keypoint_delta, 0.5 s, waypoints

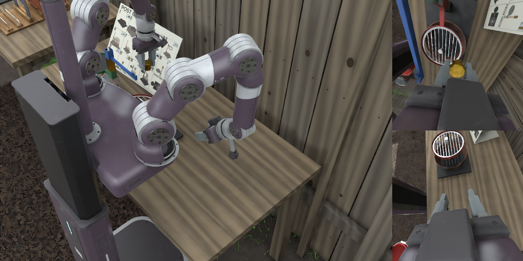R 27 1149 1081, -49 68 54, 75 1 66, 50. L -195 1118 1418, -4 100 -8, 77 8 64, 37. Base. Camera 1427, 0 73 69, 100 0 0

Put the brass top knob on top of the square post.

R500500500500500500500500500 L405404547494493537535507528 B500500500
